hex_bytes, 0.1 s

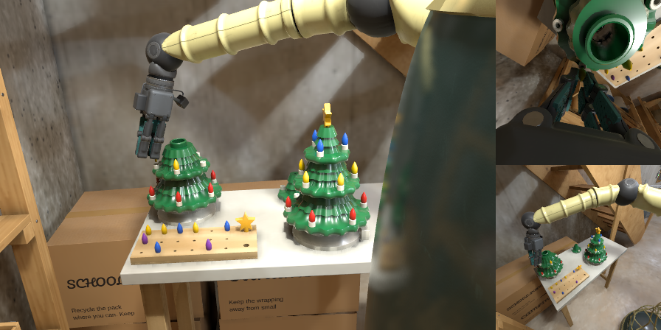R -257 319 957, -28 95 -13, 44 1 -90, 12. Base. Camera 504, -2 36 93, 100 6 0

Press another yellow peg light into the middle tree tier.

8077FA821800800800FFF800800800
